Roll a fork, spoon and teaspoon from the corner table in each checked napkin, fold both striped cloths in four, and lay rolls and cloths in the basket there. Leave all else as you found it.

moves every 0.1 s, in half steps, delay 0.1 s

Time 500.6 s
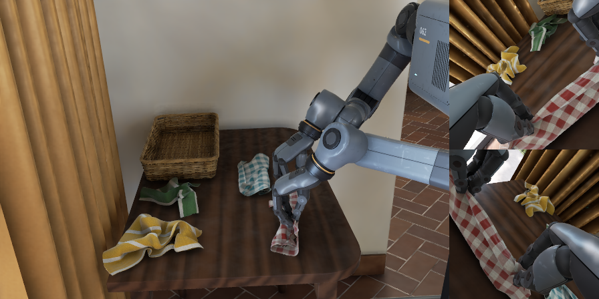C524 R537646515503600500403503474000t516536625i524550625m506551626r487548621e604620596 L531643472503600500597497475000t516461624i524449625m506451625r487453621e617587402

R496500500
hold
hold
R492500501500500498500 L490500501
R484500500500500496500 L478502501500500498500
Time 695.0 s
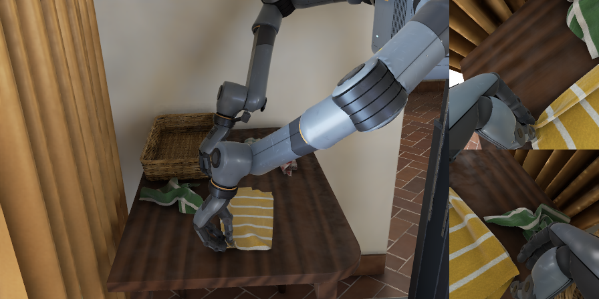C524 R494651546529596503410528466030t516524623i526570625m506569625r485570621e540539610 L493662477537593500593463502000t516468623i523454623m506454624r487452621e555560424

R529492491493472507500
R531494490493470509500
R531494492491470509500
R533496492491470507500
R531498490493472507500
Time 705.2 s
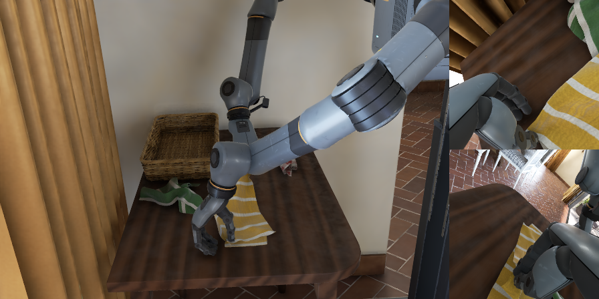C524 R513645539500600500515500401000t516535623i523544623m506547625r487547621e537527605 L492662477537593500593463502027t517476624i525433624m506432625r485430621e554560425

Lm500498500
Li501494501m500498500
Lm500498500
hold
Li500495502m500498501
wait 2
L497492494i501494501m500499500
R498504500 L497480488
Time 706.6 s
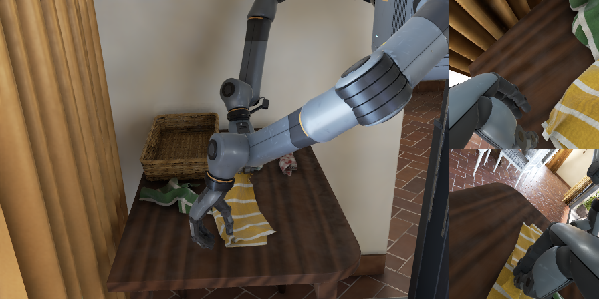C524 R513646538499600500516500401000t516535623i523544623m506547625r487547621e537528605 L491655475537593500593463500030t517476624i526430625m506430625r485430621e555556421

R498504500 L510488503507526507500e510482481
R500504500500498500500 L517490504507528507500
R502504500 L519488504507528509500
R502504500 L525490503509530509500
R500502500 L527490505509530507500
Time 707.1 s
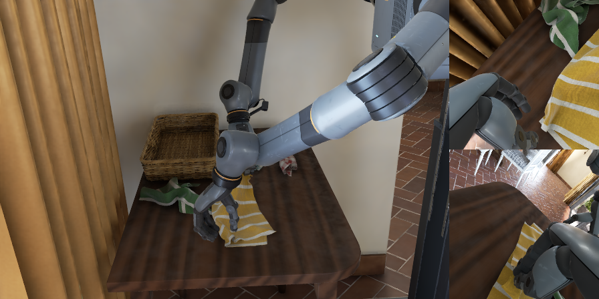C524 R513647538500600500517500402000t516535623i523544623m506547625r487547621e536529605 L495651475528596498592472472029t517476624i526430624m506430625r485430621e559552415

R500502500 L529492507507528507500
R500504500 L529492507507528509500
R500504500500498500500 L531494507509528509500
R500504500 L531494508509528507500
L529496509507528507500
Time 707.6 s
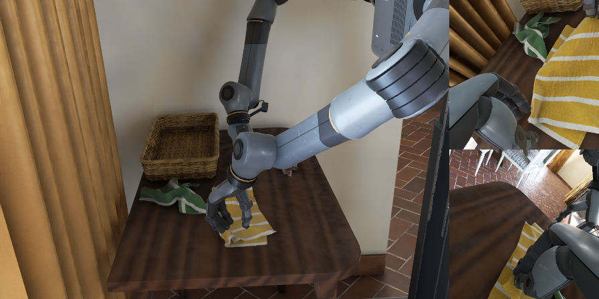C524 R513648538500600500518500402000t516535623i523544623m506547625r487547621e536529604 L502649477521598498584481449029t517476624i526430624m506430625r485430621e564549410

R502502498 L527496509507528509500
R502504498 L525498509509528509500
R500504500500498500500 L525500509509528509500
R500504500 L521502510509528509500
L521504512511528509500
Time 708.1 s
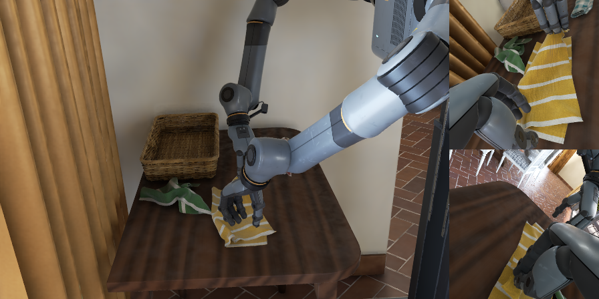C524 R513649538500600500519500402000t516535623i523544623m506547625r487547621e536530604 L509649480511599502566494425029t517476624i526430624m506430625r485430621e566546407

R500504500 L521504512511528509500
L522506514511528509500
R500504500500498500500 L522508516509526509500
R500504500 L522510516509526509500
R500504500 L522512516511528509500
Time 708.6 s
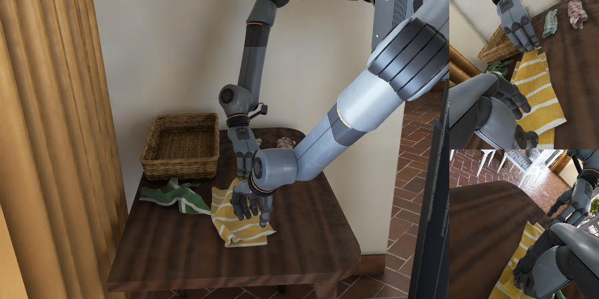C524 R513650538500600500520500402000t516535623i523544623m506547625r487547621e536531603 L514651484504600509546506411029t517476624i526430624m506430625r485430621e563542408

R500504500 L520514516511528509500
L520514518509528509500
R502502500 L522516518509528509500
R502504500500498500500 L522518520511528509500
L520516518511526507500
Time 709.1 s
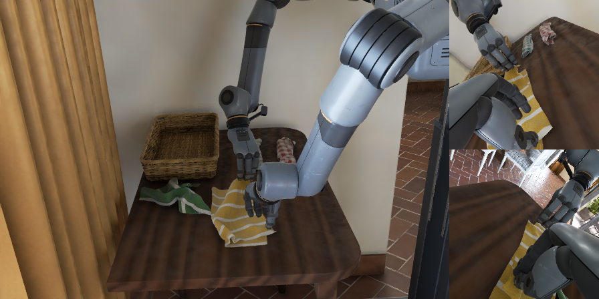C524 R513651538500600500520500402000t516535623i523544623m506547625r487547621e536532603 L520655489498598519520519404029t517476624i526430624m506430625r485430621e554539415

L511510511506514503500
L504504504502504502500
R500500498 L502500502
hold
R500500500
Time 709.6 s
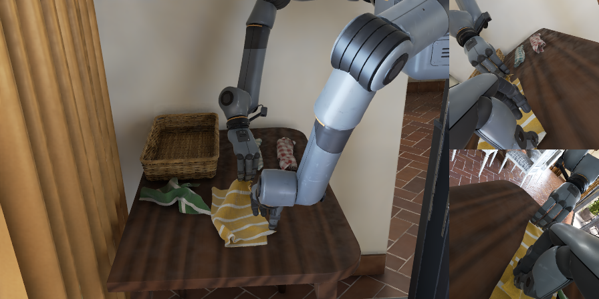C524 R513651538500600500521500402000t516535623i523544623m506547625r487547621e536532602 L522657492497597523510523403029t517476624i526430624m506430625r485430621e552541418

hold
hold
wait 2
R498510502 L501502508502500500500
R498520502 L500504518504500500500
R498524500 L500508516504500502500
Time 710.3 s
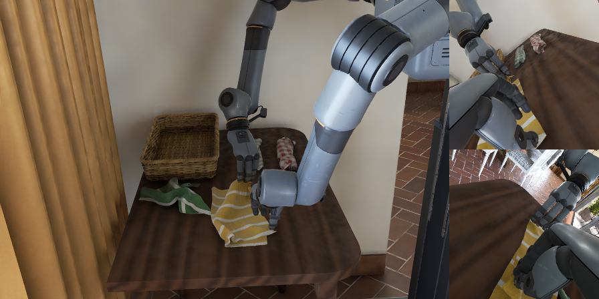C524 R513653538500600500521500402000t516535623i523544623m506547625r487547621e536533602 L522657493498597524510524403029t517476624i526430624m506430625r485430621e552542419

R500524500 L499510510504500502500
R500524500 L500512504
R500524500 L502514502
R500522500 L500514500
R500520500 L500510500
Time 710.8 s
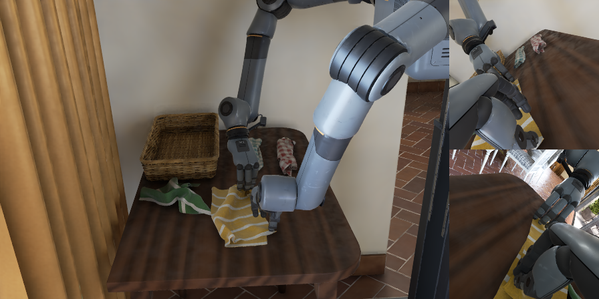C524 R512660538500600500521500402000t516535623i523544623m506547625r487547621e536539601 L522660495497596526510526404029t517476624i526430624m506430625r485430621e552546420

R500516500 L500508500
R500512500 L500506500
R500508500 L500504500
R500504500
hold
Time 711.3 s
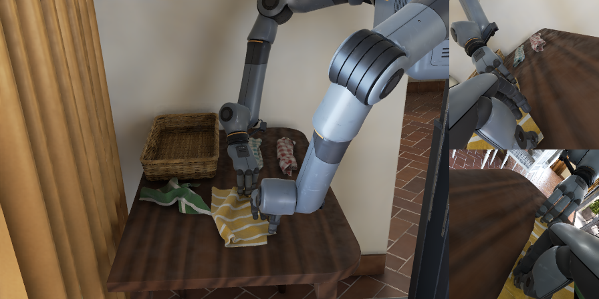C524 R512663538500600500521500402000t516535623i523544623m506547625r487547621e536543600 L522662495497596526510526404029t517476623i526430624m506430625r485430621e552547421

hold
L501502494
L503502488
L502502486
L500502486t499502501
L498502486
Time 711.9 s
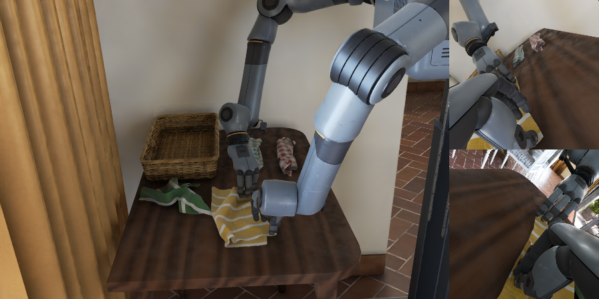C524 R512663538500600500521500402000t516535623i523544623m506547625r487547621e536543600 L522662493497596526510526404027t517474623i526430624m506430625r485430621e552547420

L499502488t499504501
L499502488
L498502486t500505500
L498502486
L498502486t500505500
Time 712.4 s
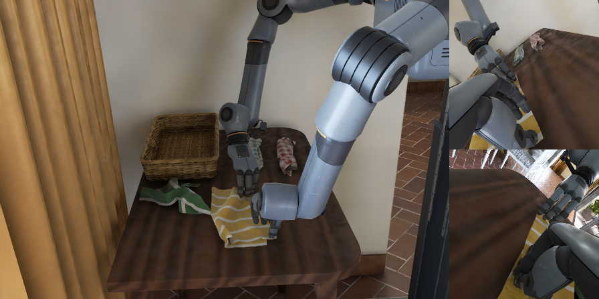C524 R512663538500600500521500402000t516535623i523544623m506547625r487547621e536543600 L522662490497596526510526404027t517474624i526430624m506430625r485430621e552546419

L496502486
L494502487t500505501
L495502489
L495502489
L492502487t499505501
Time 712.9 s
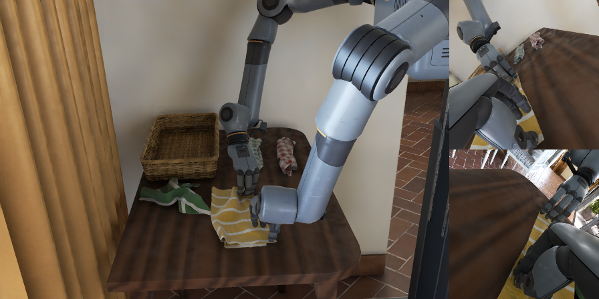C524 R513663538500600500521500402000t516535623i523544623m506547625r487547621e536543600 L521662487497596526510526404029t517476623i526430624m506430625r485430621e552545419

L492502487
L495502491
hold
hold
hold
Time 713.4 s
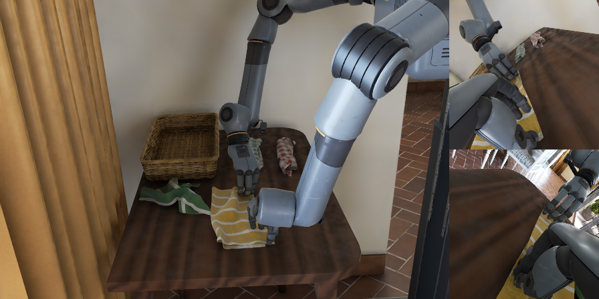C524 R513663538500600500521500402000t516535623i523544623m506548625r487547621e536543600 L520662484497596526510526404028t517475624i526430624m506430625r485430621e552545419

L500498500
L500492500t498506501
R500502502 L498490500e507498491
L498492500t500499500e505500493
R500502500 L494498505490502499500t501496499e491490507
L485500510478506499500
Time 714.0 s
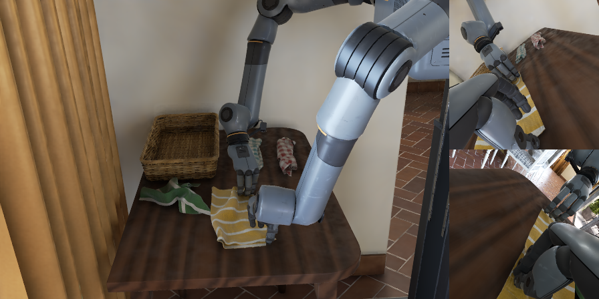C524 R512663538500600500521500402000t516535623i523544623m506547625r487547621e536543600 L520660484497596526510526404033t516480625i526430624m506430625r485430621e553544418

L478502515471506497500
L474502515471506497500
L481504510478504499500
R500504500 L491504505486502500500
L498506500
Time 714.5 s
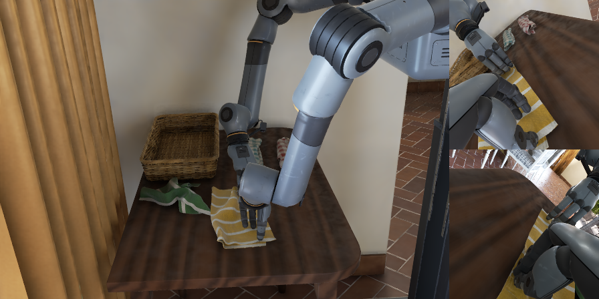C524 R512663538500600500521500402000t516535623i523544623m506547625r487547621e536543600 L515661487500600503506503400029t517476624i526430624m506430625r485430621e544538428

L500508500498500500500
L500510500
L498508500
L500506500
hold
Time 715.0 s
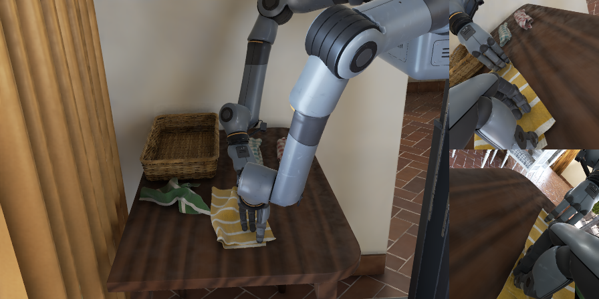C524 R512663538500600500521500402000t516535623i523544623m506547625r487547621e536543600 L515663486500600501506501400029t517476624i526430624m506430625r485430621e544539429

hold
R516504500 L516502500500502500500
R534504500500502498500 L534502500500504500500i500500501
R542504501500504498500 L542504497
R544504501500504500500 L544504499500502498500
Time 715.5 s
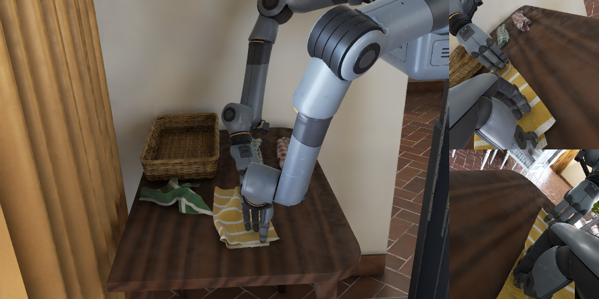C524 R515663538500600500520500402000t516535623i523544623m506547625r487547621e537543602 L518663487499600501504501400029t516476623i526430625m506430625r485430621e545539427

R544504499 L544504499500504498500
R542504499500502498500 L542504497
R540506501500504498500 L542504497500504500500t501499500
R542506501 L542504497500504500500
R544506501500502500500 L544506499
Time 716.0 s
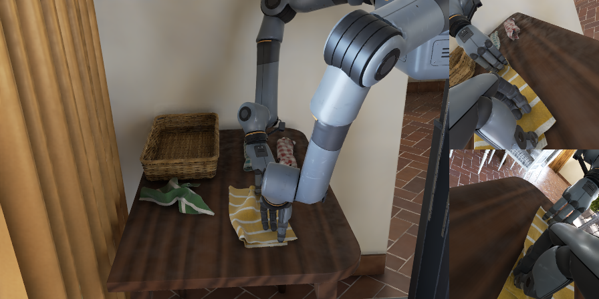C524 R526663538499600500517500401000t516535623i523544623m506547625r487547621e540544608 L528663486500600501501501400029t517476623i526431625m506430625r485430621e550540420

R544506501500504498500 L544506499500504500500
R544506501 L544506497i500500499
R540506501500502498500 L540506497498504498500t500501501
R526506501 L526504497
R510506501
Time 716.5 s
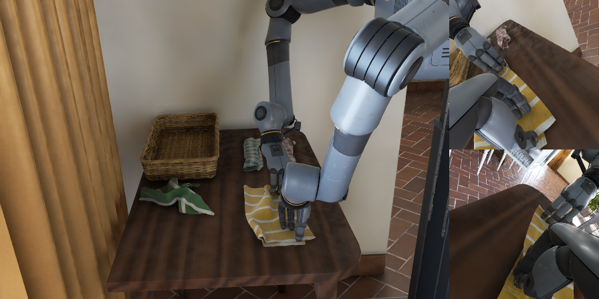C524 R537663538499600500515500401000t516535622i523544623m506547625r487547621e544546614 L539663486499600501498501400028t517475624i526430624m506431625r485430621e556542415

Lt501501500
hold
hold
L502500498
L502494498i500500501
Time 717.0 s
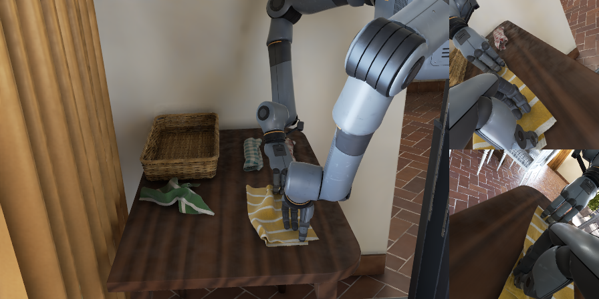C524 R538663538499600500514500401000t516535622i523544623m506547625r487547621e545546615 L540663486500600501498501400029t517476624i526430624m506431625r485430621e556542414

L502490500
L500488500
L498490500
L500492500
L504496502
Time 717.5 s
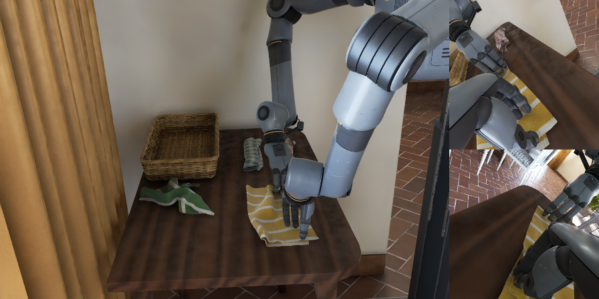C524 R538663538499600500514500401000t516535622i523544623m506547625r487547621e545546615 L540660486500600501498501400029t517476624i526430625m506430625r485430621e556540414

L506498501500502500500
L512498503500504500500
L521498506500506500500
L527500507500506500500
L529500507500504500500
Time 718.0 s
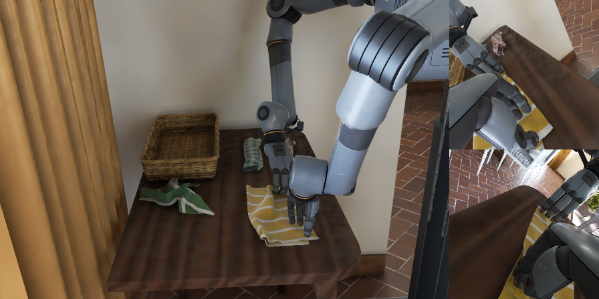C524 R538663538500600500514500401000t516535622i523544623m506547625r487547621e545546615 L544660487500600501495501400029t517476624i526430625m506430625r485430621e557540413

L519500504
hold
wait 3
L500500502
hold
hold
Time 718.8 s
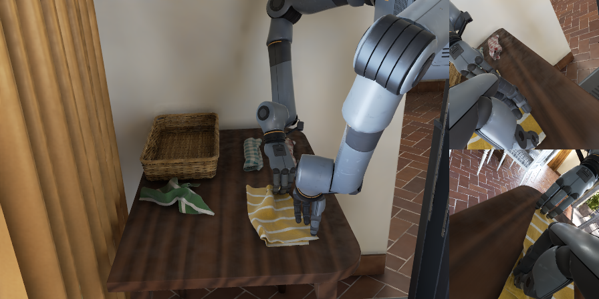C524 R538663538499600500514500401000t516535622i523544623m506547625r487547621e545546615 L547660488500600501493501400029t517476624i526430625m506430625r485430621e558541412

hold
L501506506
L501512512
L501514510500502500500
L501512506
L500512504
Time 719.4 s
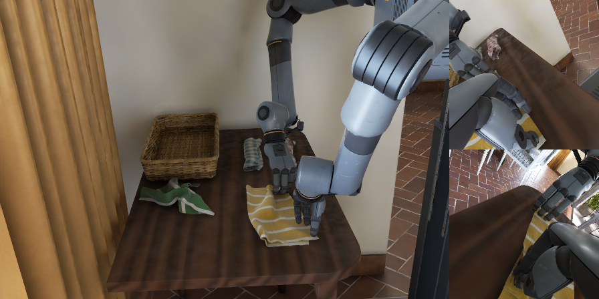C524 R538663538499600500514500401000t516535622i523544623m506547625r487547621e545546615 L548662489500600501493501400029t517476624i526430625m506430625r485430621e558543413

L500510500
L498510498
L498512498t499499500
hold
Lm500499500
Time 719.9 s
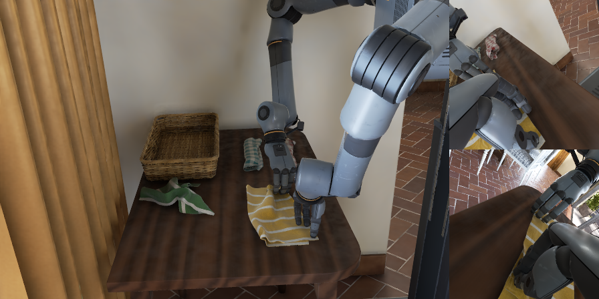C524 R538663538499600500514500401000t516535622i523544623m506547625r487547621e545546615 L548663490500600500493500400030t517477624i526430625m506431624r485430621e558545414

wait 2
Lt499494499i499507499m500504500r500505500
L498512498t500494500
Li499506500m500504501r500505500
Lt500501500i500504500m500504500r500505500
Lt500500499i500505500m500505500r500505500
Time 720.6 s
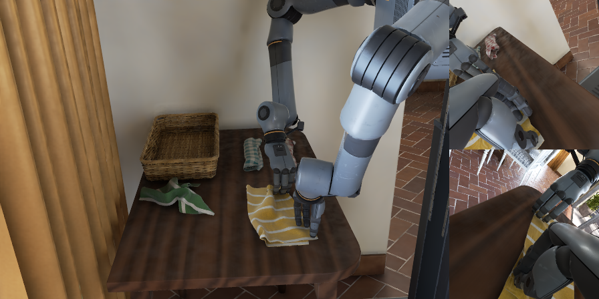C524 R538663538499600500514500401000t516535622i523544623m506547625r487547621e545546615 L548663490500600500493500400023t517475624i525437625m506434625r486435621e558545414

Li499505500m500505500r500505500
Lt500499500i500505500m500505500r500505500
Lt500499500i499505500m500499500r500505500
Li499506500r500505500
Li499506500r500505500
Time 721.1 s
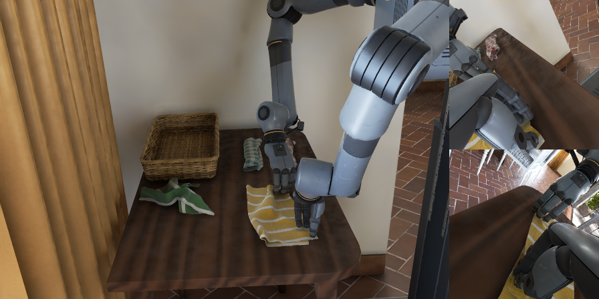C524 R538663538499600500514500401000t516535622i523544623m506547625r487547621e545546615 L548663491500600501492501400019t517477623i524444625m506439624r486443621e558545414

Li499507499r500505500
L499512494t500494499i500504498m500501500r500503500
Lt501487498i499507497m500504499
Lt502480495i499508496m500506498
Lt502481495i499508496
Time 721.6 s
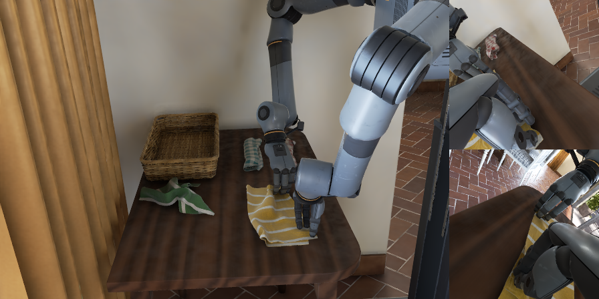C524 R538663538499600500514500401000t516535622i523544623m506547625r487547621e545546615 L548663490500600501493501400011t517472623i524452623m506438624r487448621e558545414

Li499507497m500505499r500501500
L500508498m500504499
Lt503487496i499509497m500504500r500502500
Lt503486496r500503500
L500508500i499510496m500503500
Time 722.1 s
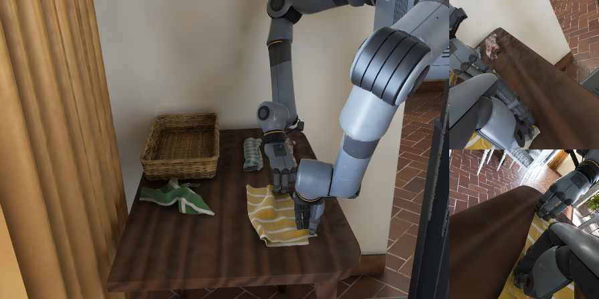C524 R538663538500600500514500401000t516535622i523544623m506547625r487547621e545546615 L548663490500600501493501400000t516465621i523454623m506444622r487450621e558546414

Lt503487496m500503500r500502500
Lt503487496m500503500
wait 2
Lt504487496m500502500
hold
L500506496
L500504496m500503499
hold
L500502496t504487495
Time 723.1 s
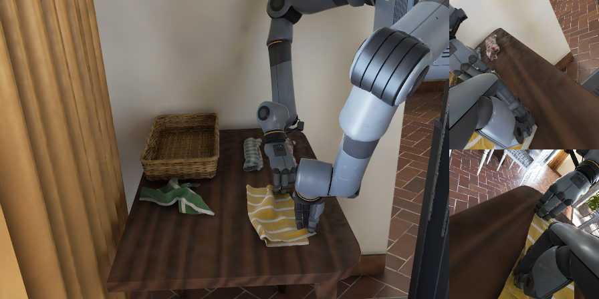C524 R538663538500600500514500401000t516535622i523544623m506547625r487547621e545546615 L548663491500600501492501400000t515461621i523454623m506447623r487452621e558546414

L500500496
L500498498
hold
hold
hold
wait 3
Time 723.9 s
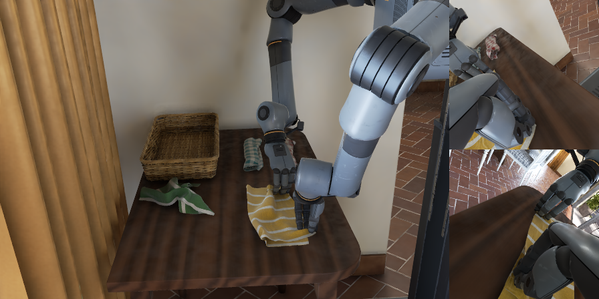C524 R538663538500600500514500401000t516535622i523544623m506547625r487547621e545546615 L548663490500600501493501400000t515460621i523454623m506448623r487452621e558545414

R502498500 L500494500
R502488500 L498486500
R500482500 L496484500
R500480500t503517494 L498484500
R500480500 L496482498
R500482500 L494482499
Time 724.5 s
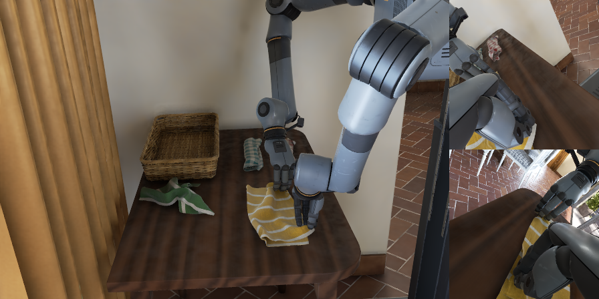C524 R538660538500600500514500401000t516535622i523544622m506547625r487547621e545543615 L547660490500600501493501400000t515460621i523454623m506448623r487452621e557542413

R498482500 L494484499500502500500
R496482500 L490484497500504500500
R494482501500498500500 L485482496500504500500
R492482501 L485480496498504498500
R492482501 L483480494498504498500
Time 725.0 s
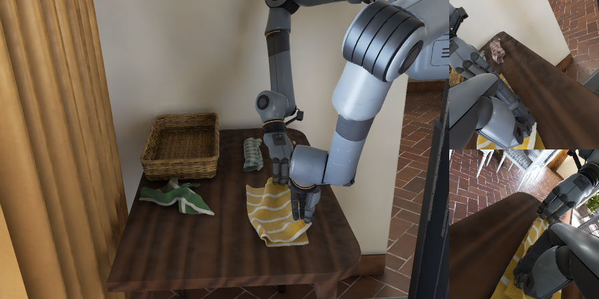C524 R537655538500600500515500401000t516535623i523544622m506548625r487547621e544538616 L545655490500600501490501400000t515460621i523454623m506448623r487452621e554536415

R492482501 L481482494500504500500
L487490495
R498496500
hold
hold
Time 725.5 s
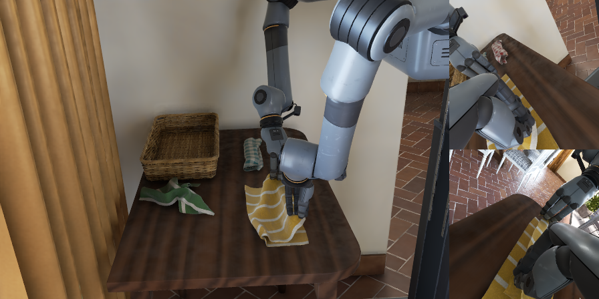C524 R536651538500600500515500401000t516535623i523544622m506548625r487547621e543535615 L541651489500600500488500401000t515460621i523454623m506448623r487452621e551530418

L500500500
hold
R500498498 L498498498
R489488495500498498500 L487486495500498498500
R479474494499498494500 L477474493499496494500
R475470493499500492500 L473472491499496494500
R473472493501500492500 L471472491499496494500
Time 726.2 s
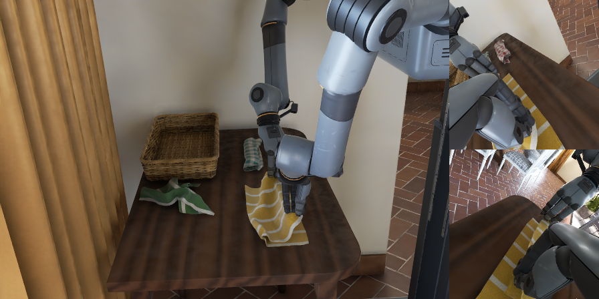C524 R533649538502600500516500401000t516535623i523544622m506548625r487547621e541531613 L539648488502600500489500401000t514460621i523454623m506448623r487452621e549525420

R473472493501500494500 L469474493499496492500
R471474493499500494500 L469476493499496492500e487472524
R471478495499500492500 L469478493499496494500e495484511
R469482495501500492500 L469480495499496494500i500506497r500496500e498492504
R469482494501500494500 L467484496499498492500e495494509
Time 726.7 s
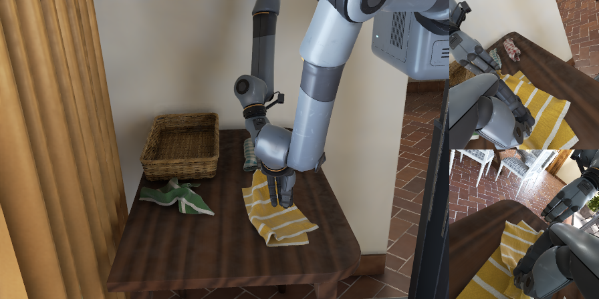C524 R525641536510600500516498401000t516535623i523544622m506548625r487547621e536522604 L530641486509600500494500400000t514460621i523454624m506449623r487452621e546517426

R470484497501500494500 L467486496501498492500t504491497i500505497m500501500e493496511
R468486498499500492500e492496481 L465486496501500492500t502500500i500501499m500499501e490498517
R466488498499500492500e494506487 L464486498499500492500t502505501i500498500m500498501e488500519
R464488500501500492500e495510491 L464486500499500492500m500498501e488504519
R462488500501500492500e495512491 L462488500501500492500e488506519
